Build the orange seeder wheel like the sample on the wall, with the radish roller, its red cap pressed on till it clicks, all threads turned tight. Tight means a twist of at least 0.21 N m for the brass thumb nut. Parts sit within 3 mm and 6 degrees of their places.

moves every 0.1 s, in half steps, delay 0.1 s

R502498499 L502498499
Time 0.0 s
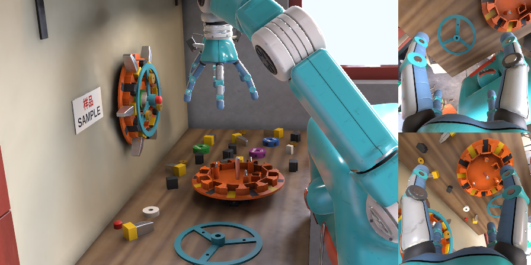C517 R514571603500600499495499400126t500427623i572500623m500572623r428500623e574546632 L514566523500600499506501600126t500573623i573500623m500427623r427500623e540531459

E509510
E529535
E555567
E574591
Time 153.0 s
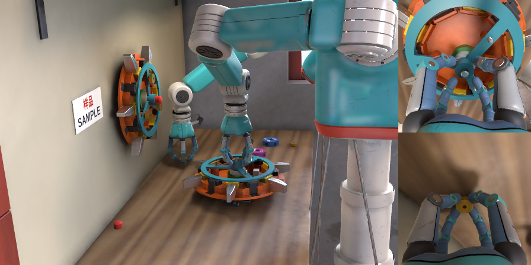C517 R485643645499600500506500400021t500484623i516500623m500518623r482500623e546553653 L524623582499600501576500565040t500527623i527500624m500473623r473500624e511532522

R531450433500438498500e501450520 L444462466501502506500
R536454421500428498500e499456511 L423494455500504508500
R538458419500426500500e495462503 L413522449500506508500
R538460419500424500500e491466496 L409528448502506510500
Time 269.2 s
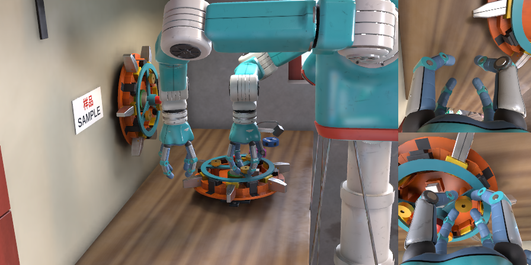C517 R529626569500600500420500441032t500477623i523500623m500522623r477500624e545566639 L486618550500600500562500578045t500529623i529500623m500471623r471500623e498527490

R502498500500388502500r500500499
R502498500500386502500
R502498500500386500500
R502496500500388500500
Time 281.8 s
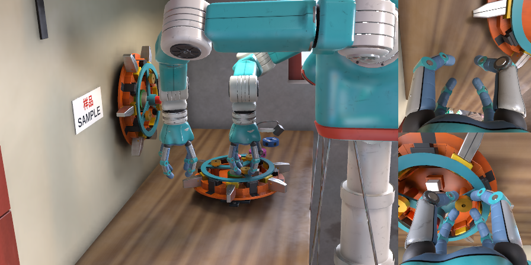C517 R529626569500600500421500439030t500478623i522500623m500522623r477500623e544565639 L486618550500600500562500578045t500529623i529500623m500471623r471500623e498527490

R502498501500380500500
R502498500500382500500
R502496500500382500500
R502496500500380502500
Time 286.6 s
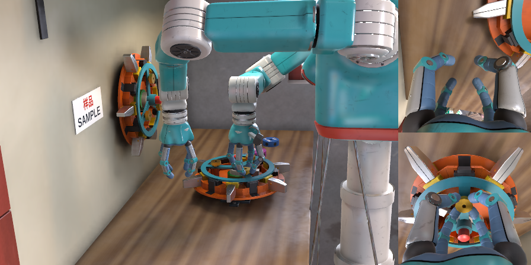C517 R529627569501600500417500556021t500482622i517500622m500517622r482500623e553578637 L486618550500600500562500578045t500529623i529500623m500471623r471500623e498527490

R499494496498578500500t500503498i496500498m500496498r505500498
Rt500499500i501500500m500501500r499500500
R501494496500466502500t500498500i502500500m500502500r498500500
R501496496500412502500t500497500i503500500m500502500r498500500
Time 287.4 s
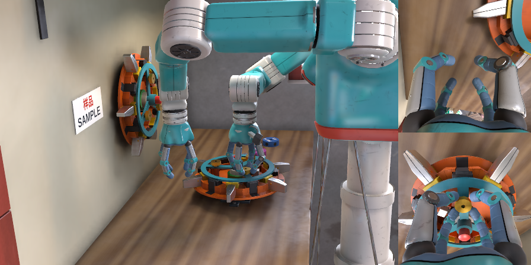C517 R529626569500600500404500529028t500479622i521500623m500520622r478500623e550574638 L486618550500600500562500578045t500529623i529500623m500471623r471500623e498527490

R502498500502382501500t500499500
R502498501500380500500
R502498501500380500500r499500500
R502498501500382500500
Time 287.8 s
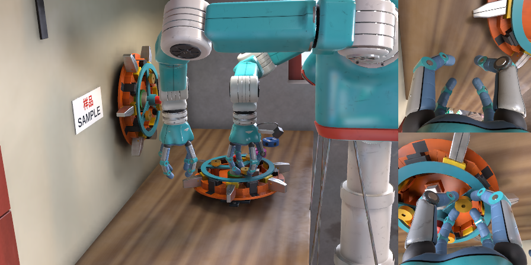C517 R529626569500600500411500454030t500478622i522500623m500522623r478500623e545566639 L486618550500600500562500578045t500529623i529500623m500471623r471500623e498527490

R502498500500382500500i501500500m500501500
R502498500500382502500t500499501
R502498500500382502500
R502496501500380500500
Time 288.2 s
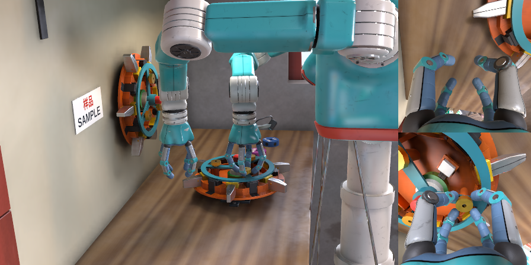C517 R529626569500600500479500402031t500478623i523500623m500522623r477500623e541558639 L486618550500600500562500578045t500529623i529500623m500471623r471500623e498527490

R502496501500380500500
R502498500500382502500
R502498500500382502500
R502498500500380500500
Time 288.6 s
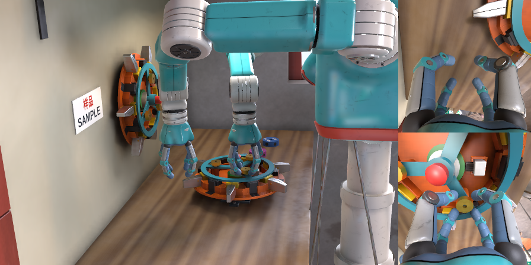C517 R529626569500600500562500422032t500477623i523500623m500523623r477500623e538551637 L486618550500600500562500578045t500529623i529500623m500471623r471500623e498527490

R502496500500380500500
R502496500500382500500
R502498500500382502500
R502498500500380502500
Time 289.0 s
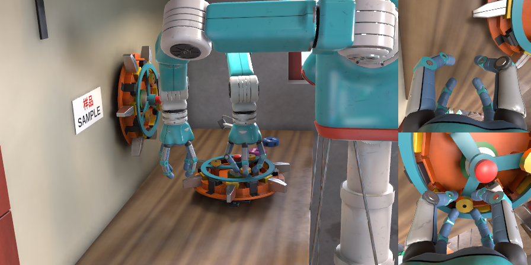C517 R529626569500600500600500499032t500477623i523500623m500523623r477500623e536545635 L486618550500600500562500578045t500529623i529500623m500471623r471500623e498527490

R502498501500380500500
R502498501500382500500t500504500i498500501m500498501r502500501
R500496500500382500500t500506500i496500501m500496501r504500501
R502496500498386500500i496500500m500496500r504500500
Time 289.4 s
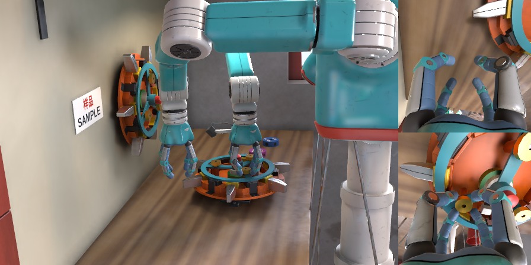C517 R529626569500600500564500577031t500478623i523500623m500522623r477500623e534539632 L486618550500600500562500578045t500529623i529500623m500471623r471500623e498527490

R502498500500422500500t500506500i494500500m500494500r506500500
R502498501500464500500t500501500i494500500m500494500r506500500
R502498501500488500500t500502499i499500500m500499500r502500500
Rt500507496i493500496m500493496r507500496
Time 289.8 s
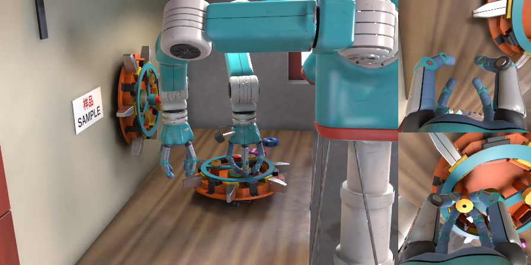C517 R529626569500600500512500599024t500481625i519500624m500519624r481500624e533536631 L486618550500600500562500578045t500529623i529500623m500471623r471500623e498527490

Rt500512494i487500493m500487493r514500493
Rt500515493i483500491m500483491r518500491
R502498501500506500500t500515492i482500490m500482490r519500489
R502496501500546500500t500519490i476500486m500477486r524500485
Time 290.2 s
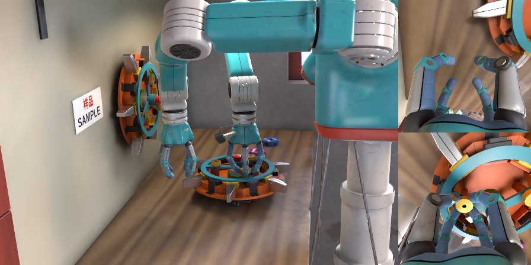C517 R529626569500600500510500599022t500482623i517500623m500517623r482500623e533536631 L486618550500600500562500578045t500529623i529500623m500471623r471500623e498527490

R502496500500590500500t500520489m500476485r524500485
R502496500500614500500i476500486
R502496500500618500500e505518511
R502496500502618500500m500476486
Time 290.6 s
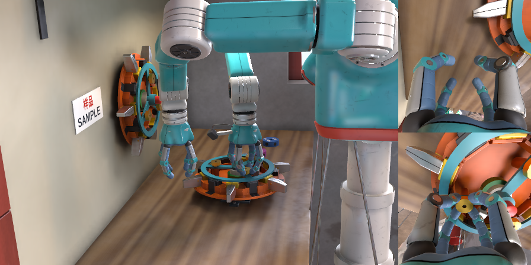C517 R529626569500600500561500579020t500483623i517500623m500517622r483500623e534539633 L486618550500600500562500578045t500529623i529500623m500471623r471500623e498527490

R502496500502618500500
R502496500500618500500
R502496500500620500500
R502496500500620500500
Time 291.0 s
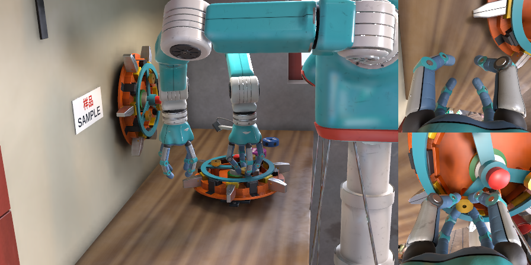C517 R529626569500600500600500504020t500483623i517500623m500517622r483500623e535544635 L486618550500600500562500578045t500529623i529500623m500471623r471500623e498527490

R502496500500618500500
R502496500500618498500
R502496500500618498500e512528507
R502496500500618500500
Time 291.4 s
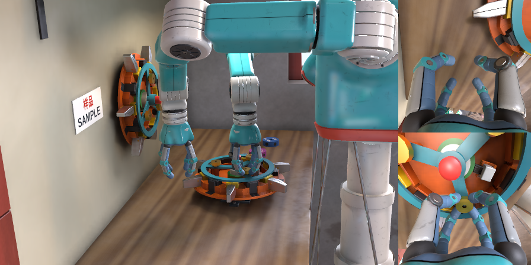C517 R529626569500600500558500419020t500483623i517500623m500517623r483500623e539553638 L486618550500600500562500578045t500529623i529500623m500471623r471500623e498527490

R501496498500618500500
R501496498500618500500
R501496498500618498500e514530505
R501496498500618500500
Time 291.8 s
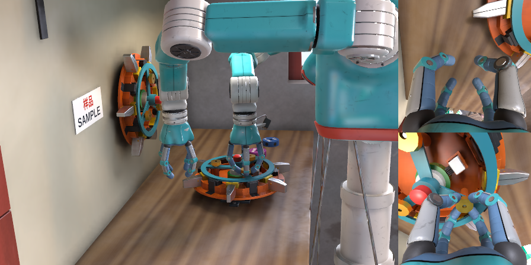C517 R529627569500600500475500403020t500483623i517500623m500517623r483500623e542560639 L486618550500600500562500578045t500529623i529500623m500471623r471500623e498527490

R501496498500620500500
R501494498498620500500
R501494498498618500500
R500494498500618500500
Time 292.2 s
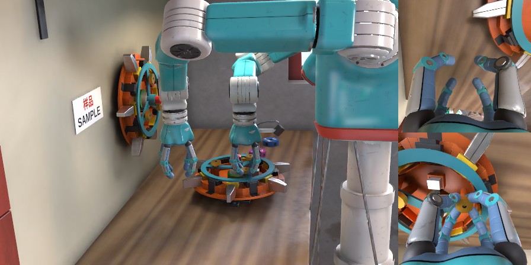C517 R529627569500600500414500449020t500483623i517500623m500517623r483500623e545566639 L486618550500600500562500578045t500529623i529500623m500471623r471500623e498527490

R499494496500618500500e521536495
R499494496498620500500
R499496496498620500500
R499496496498620500500
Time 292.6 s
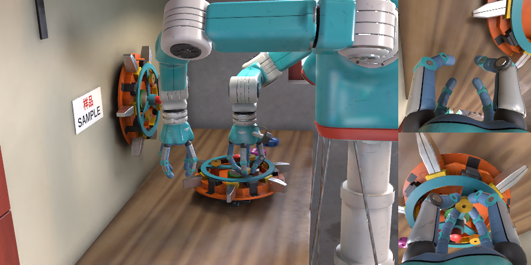C517 R529627569500600500405500532020t500483623i516500622m500517623r483500623e550575638 L486618550500600500562500578045t500529623i529500623m500471623r471500623e498527490

R499494496500616500500e527540485
R500496498500578500500t500519490i477499486m500475485r526499485
R504496501500532500500t500517491i480499488r529499484
Ri483499490m499475485r530499483
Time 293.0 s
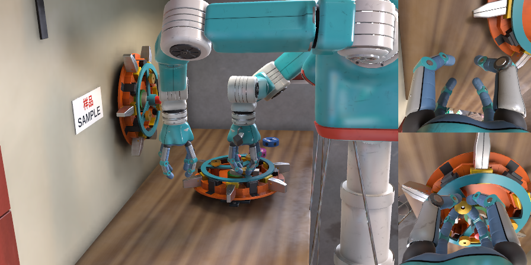C517 R528627569500600500454500589019t500485623i512500621m500517623r478500624e556583635 L485618550500600500562500578045t500529623i529500623m500471623r471500623e498527490

Ri484499490m499475484r530499483
Rt500514493i487499492m499479488r525499487
R506496501t500505497i495500497m499492496r510500496
Rt500499500i501500500m500501500r499500500
Rt500498500i502500500m500502500r498500500
Rt500497500i502500500m500502500r497500500
